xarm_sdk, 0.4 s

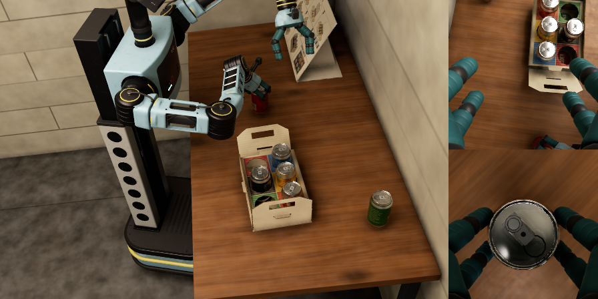R 384 179 101, 25 45 -86, 87 -49 0, 53, tips 19 -34 131, 19 35 131, -19 35 131, -19 -35 131. L 538 8 411, 22 -52 -82, -92 -40 0, 82, tips 19 49 131, 19 -49 131, -19 -49 131, -19 49 131. Base. Camera 684 -1282 1353, -21 66 -72, 97 21 -9
right.set_servo_cartesian([383.6, 179.0, 101.5, -180.0, -30.7, 60.6])
right.set_gripper_position(406)
right.move_thumb(18.6, -34.5, 131.2)
right.move_index(18.6, 35.1, 131.2)
right.move_middle(-18.6, 34.9, 131.2)
right.move_ring(-18.6, -34.7, 131.1)
left.set_servo_cartesian([538.2, 8.1, 411.3, 179.7, -34.6, -66.4])
left.set_gripper_position(623)
left.move_thumb(18.9, 49.2, 130.6)
left.move_index(18.6, -48.8, 130.9)
left.move_middle(-18.6, -48.7, 131.3)
left.move_ring(-18.6, 48.7, 130.9)
base.move(0.0, 0.0, 0.0)

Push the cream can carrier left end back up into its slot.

right.set_servo_cartesian([383.3, 178.6, 109.3, -179.9, -30.8, 60.5])
right.set_gripper_position(275)
right.move_thumb(18.9, -3.2, 119.7)
right.move_index(18.6, -13.1, 109.3)
right.move_middle(-18.6, -13.3, 109.3)
right.move_ring(-18.6, 13.0, 109.3)
left.set_servo_cartesian([538.2, 8.1, 411.3, 179.8, -34.5, -66.4])
left.set_gripper_position(624)
left.move_thumb(18.9, 49.4, 130.5)
left.move_index(18.6, -48.7, 130.8)
left.move_middle(-18.6, -48.8, 131.1)
base.move(0.0, -0.1, 0.0)
